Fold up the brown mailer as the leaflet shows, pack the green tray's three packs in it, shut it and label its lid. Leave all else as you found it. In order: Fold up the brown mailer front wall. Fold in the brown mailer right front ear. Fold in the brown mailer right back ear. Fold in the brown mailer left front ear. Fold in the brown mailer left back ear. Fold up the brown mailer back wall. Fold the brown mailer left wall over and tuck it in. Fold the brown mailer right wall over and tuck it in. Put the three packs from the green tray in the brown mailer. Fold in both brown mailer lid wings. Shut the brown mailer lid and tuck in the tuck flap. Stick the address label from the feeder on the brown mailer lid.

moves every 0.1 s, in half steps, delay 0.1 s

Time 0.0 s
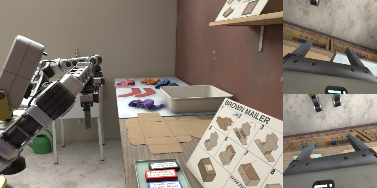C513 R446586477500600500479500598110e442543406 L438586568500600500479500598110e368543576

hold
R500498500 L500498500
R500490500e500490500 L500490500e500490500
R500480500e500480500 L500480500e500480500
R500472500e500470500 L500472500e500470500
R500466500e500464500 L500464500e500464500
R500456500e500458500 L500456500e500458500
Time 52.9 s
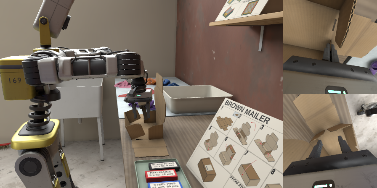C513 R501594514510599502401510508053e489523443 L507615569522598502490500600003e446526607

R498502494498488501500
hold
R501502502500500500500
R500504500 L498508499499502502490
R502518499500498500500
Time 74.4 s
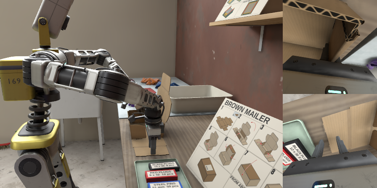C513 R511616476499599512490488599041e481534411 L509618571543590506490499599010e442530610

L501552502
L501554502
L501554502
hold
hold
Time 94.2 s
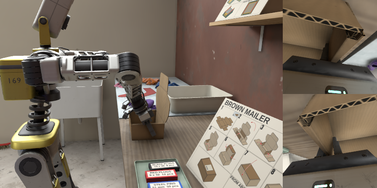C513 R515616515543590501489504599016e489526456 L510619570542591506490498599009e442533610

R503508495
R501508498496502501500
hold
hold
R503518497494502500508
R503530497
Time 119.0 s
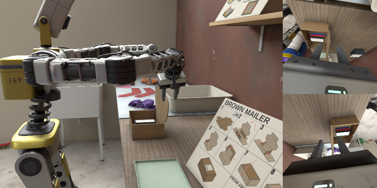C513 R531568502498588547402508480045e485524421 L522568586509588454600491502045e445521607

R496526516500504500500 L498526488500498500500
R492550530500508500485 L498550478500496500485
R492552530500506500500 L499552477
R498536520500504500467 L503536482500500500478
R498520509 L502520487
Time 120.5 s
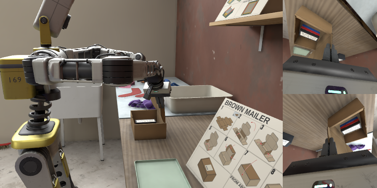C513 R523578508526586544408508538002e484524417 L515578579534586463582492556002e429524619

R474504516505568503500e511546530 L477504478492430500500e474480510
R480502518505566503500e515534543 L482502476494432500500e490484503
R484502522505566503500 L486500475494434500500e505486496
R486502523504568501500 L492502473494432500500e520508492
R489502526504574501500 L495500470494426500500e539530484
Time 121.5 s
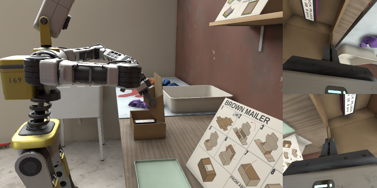C513 R516579518554584503495499600004e489532445 L509579567554584510481500598004e434522616

R490474474496444499500 L484474524504556501500
R487462464494428500513 L479462534506572500513
R494462460494424500500e480472399 L486462538506576500500
R505468461494428500500e472468408 L497470539507574502500e466496512
R513474461492428500514e468476422 L504474541507572502514e476498509
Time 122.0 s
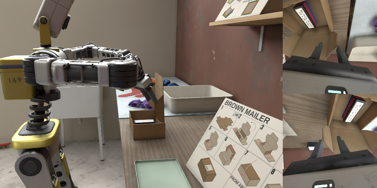C513 R514571510546584528442504582046e487528425 L506571575551584484536496593046e419522624

R524484468492426500500e474482441 L513484538507574502500e490498503
R534490475494424500500e482494461 L526490532506578500500e534514488
R542494479495424497514 L535496527508578498514e557534481
R551508483499432490500 L545510524503568491500e561544473
R559518489506440484500 L555518523499560484500e565546466
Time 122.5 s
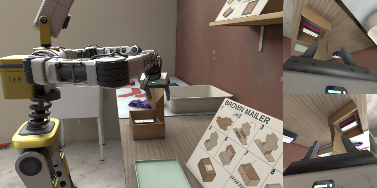C513 R522568502521586547404508527074e481524411 L512568584531586459587491548074e423525622

R560522492507444481500 L559520524498556480500e571540458
R555522496513448480506 L554524519494550479506
R530538508525464480500 L532538503480534475500
R507546517534480481500 L511546486471518473500
R497530511523492487500 L500532492480506483500
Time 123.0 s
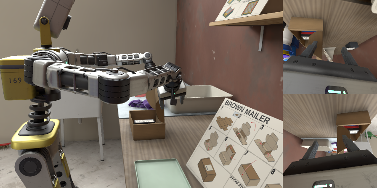C513 R534576502511574566404524488080e481535412 L524576587526574438596475511080e438535613

hold
R499500502
hold
R497500505502500499500 L497500497499500498500
R485498521507496494500 L485500477496498493500
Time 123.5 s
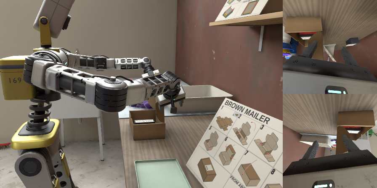C513 R534578504513569571405529488080e479540410 L524578586529569434595471511080e436540613

R474498537510494491500 L475498459493498490500
R473500543513494494500 L478500454489502491500
R482502543517494501500 L489500457484506496500
R491504540521492508500 L501504460478508502500
R497506539524492511500 L509504460474508504500
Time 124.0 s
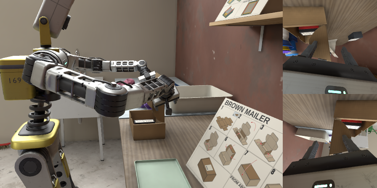C513 R529578513510560580407534487080e479544411 L520578576531560426593466512080e430544617

R497508545522492512500e506532534 L509508453475508506500
R492510550519494515492 L505510446476506509492
R479510554517496522500 L495512443477504515500e517518480
R470512547515496523462 L486512448480504518464e511512486
R476508526511498507500 L483510470489502505500
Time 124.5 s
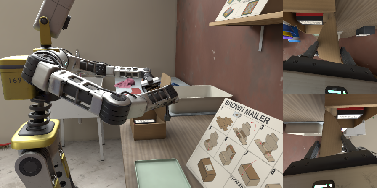C513 R525581526497544590403521486058e480553421 L520580563522544413597478513059e436550611

R483506507505500490460 L483508486497500490460
R483504499502500479460 L484506496502500479490
R482506497503500474500 L483506499505500475494
R484508496503502474500 L483508499505500474493
R482510497504502472500 L480508498504500472487
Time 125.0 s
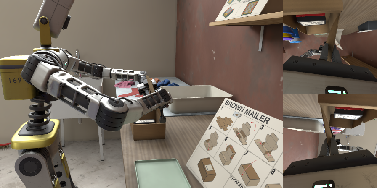C513 R520582527501540592407534486008e478557419 L516582560526541412593466512008e430553613

R482512497505502467500 L478512496503498468500
R482514497505502467500 L478514496504498465500
R484514496504502472500 L482512497502500472500
R489512497504502478500e487506485 L487510498501500477500
R491510498504502480500 L489510499500500479500
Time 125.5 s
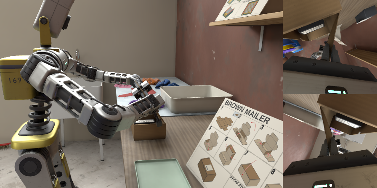C513 R515585527511535593420559488008e473561413 L510585559536535414580441510007e420557617

R489512499504502480500 L489512499500500479500
R487516498505502474500 L485516498502498472500e470514505
R487518498506502471500 L485518498502498470500
R491512498505502482500 L490510501501498481500
hold
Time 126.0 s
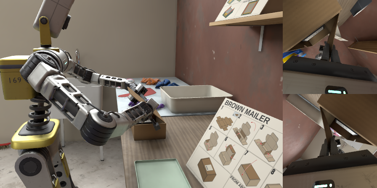C513 R511589526519528594436576490008e469565411 L507589559544528415564424508007e413561618

R502500499 L501500502498500501500
hold
hold
L500502506498500501511
L495502518
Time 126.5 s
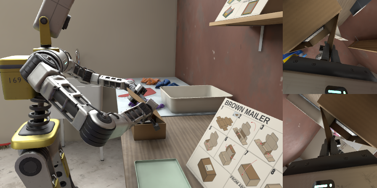C513 R511589526519528594436576490008e469565410 L507589559544528415564423508009e412561618

L479486548499498502500
L464470574504496505497
L465456565512490513500
L476454539519484521497
L486454517522482525500
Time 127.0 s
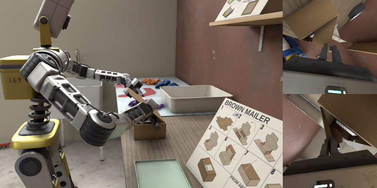C513 R512589526519528594436577490008e469565410 L500582572547536419569428507014e404554623

L492456507523482527500
L493458498523482527500
L492460486523482527495
L489466462523482527500
L487470437521482527500e548480494
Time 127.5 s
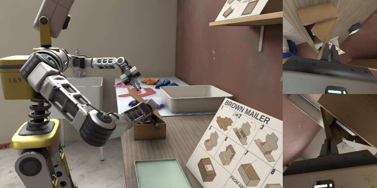C513 R512589526520528594436577491008e469565410 L497571571547563438583445506008e402541627

L485474417521480527500e567482488
L484476407523480527492
L487482402520482523500
L490490397516486518500
L493504393509492510500
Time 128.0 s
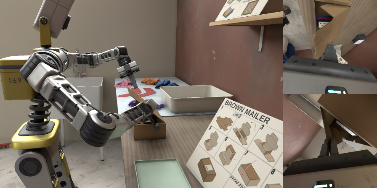C513 R512589526520528594436577491008e469565410 L493565547538583460592463512000e422536622

L496516397
R500502506 L486524433
R502502512500500500500 L475528474
R500502513501500498500 L474540497
R498502509 L477554499499500502500
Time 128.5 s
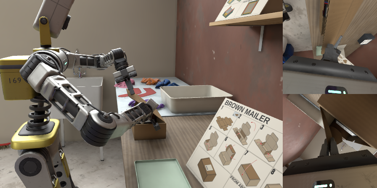C513 R511589527519528594437577490008e469565411 L490570530537585463593465513000e438538613

R499500502503502497500 L482564497
R499500502505502494500 L491570498
R497500503505500494500 L502562499
R497500503505500494500 L509552502
R497500503503500497500 L515544502e499512496
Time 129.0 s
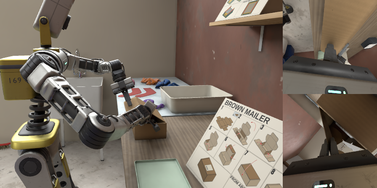C513 R511591527521526594443582490008e468567411 L487584530537585463593465513000e434546614

R497498503503500497500 L520538504
R497498503503500497500 L524532503
R495500504505500494500 L522530504
R492504502505500488500 L511528503
R489510503505500482500 L501526502
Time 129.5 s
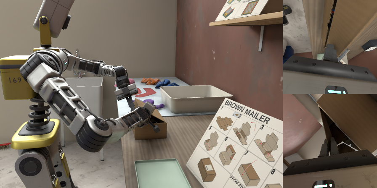C513 R510592527523523594449586492008e466570411 L492592530537585463593466513000e434548612

R488512502506500477500 L494528500
R488514502506498477500 L490520501
R490510503504498486500 L481484514
L479444529
R496502501502500499500 L496432537
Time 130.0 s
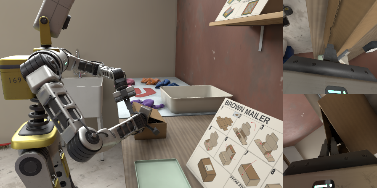C513 R509595527526517595464593494008e458579413 L488593532537585463593466513000e432549614

L524442539
L554478542
L568512540
L543528525
R498502501502500499511 L507524508
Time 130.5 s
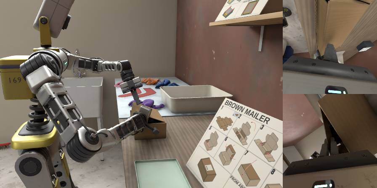C513 R509595527526516595465593494008e457579413 L498586542536585463593466513000e430544616

R496504501 L492514500
R494504495502500501500 L496506499
R493498475
R488492452
R484488438e470488448
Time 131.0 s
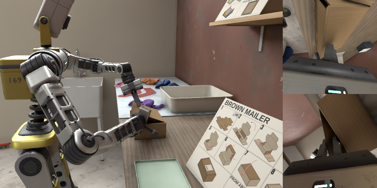C513 R507595524526516595464593495019e455581412 L498588543537585463593466513000e429545617

R484482440e472482450 L498506499
R490460459e493468456 L493522498
R498440480e517454466 L487540498
R502456493 L487546498
R501484498 L489544499
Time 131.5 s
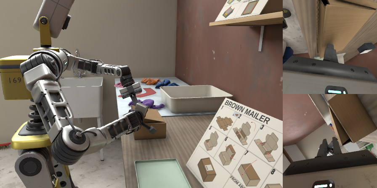C513 R505585512526515595465593495019e451573400 L496594542537585463593466513000e428547617

L494534500
L496524499
L498518501
L498512501
hold
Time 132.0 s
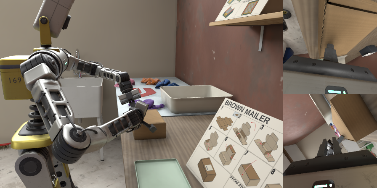C513 R505585512526515595464593495019e452572399 L495601542536585463593466513000e427550616

L500502500
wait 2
L508472514504500505500
L519446528506500513510
L532444543510498520507e534456494
L536460552512498526500
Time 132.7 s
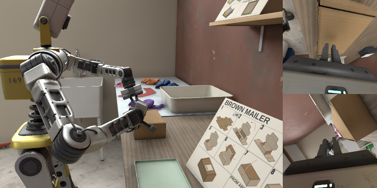C513 R504585512526515595464593495019e452572399 L497594546531589465595471512010e429547616

L540468557513498530500
L541470559513498530524
L540470557514498527500
L535474554514496525500
L520484534509498516500
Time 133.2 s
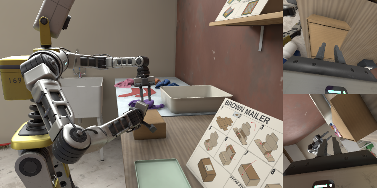C513 R504585512526515595464593495019e452572399 L507586560509597476599493512028e440538611

L508494512
hold
hold
hold
hold
B504500503
